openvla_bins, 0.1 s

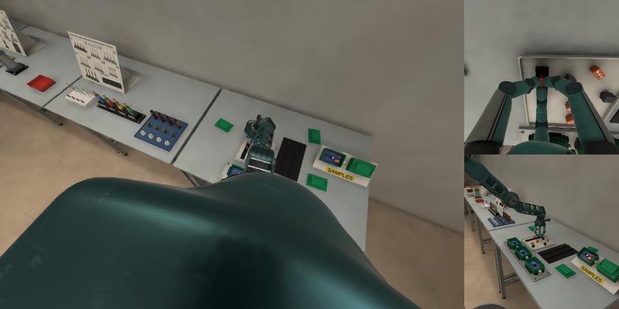R 113 -92 963, -5 41 91, 59 75 -31, 7, tips 0 -12 153, 10 6 153, -10 6 153. Base. Camera 859, 0 -43 -90

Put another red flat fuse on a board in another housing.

128 128 128 128 128 128 0 128 128 128 128 128 128 129 128 128 128 128 128
